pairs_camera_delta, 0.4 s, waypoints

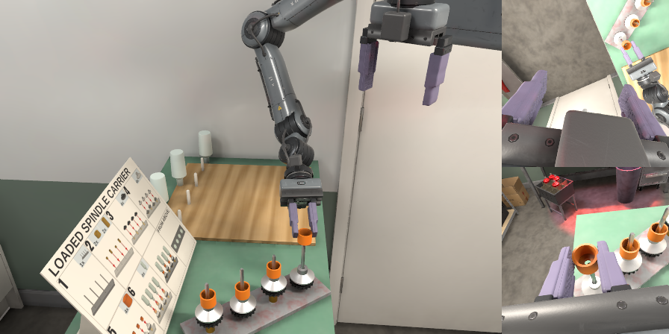R 119 141 924, 3 83 -55, -100 3 -1, 31. L 223 -121 638, 2 88 47, -73 -32 61, 94. Base. Camera 738, -1 -88 -47

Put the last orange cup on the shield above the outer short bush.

R: position x=-2 y=+8 z=+4 grip=-11 | base forward=+0 left=+0 turn_left=+0.0
